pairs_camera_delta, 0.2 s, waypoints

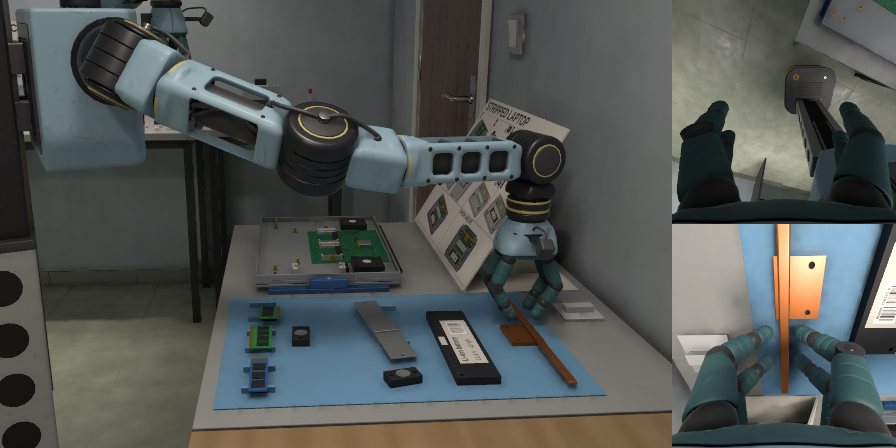R 267 119 1039, -1 96 28, -100 1 -8, 21, tips 19 -19 131, 19 19 131, -19 19 131, -19 -19 131. L -328 -289 1411, -1 96 28, 44 25 -86, 112, tips 19 66 131, 19 -66 131, -19 -66 131, -19 66 131. Base. Camera 427, 0 -96 -28

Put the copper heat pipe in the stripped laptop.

R: position x=+0 y=+9 z=+3 rotation rx=+0.0 ry=+0.0 rz=-0.1 grip=+1 thumb thumb_x=+0 thumb_y=+0 thumb_z=+0 index index_x=+0 index_y=+0 index_z=+0 middle middle_x=+0 middle_y=+1 middle_z=+0 ring ring_x=+0 ring_y=+0 ring_z=+0 | L: position x=+0 y=+0 z=+0 | base forward=+0 left=+0 turn_left=+0.0
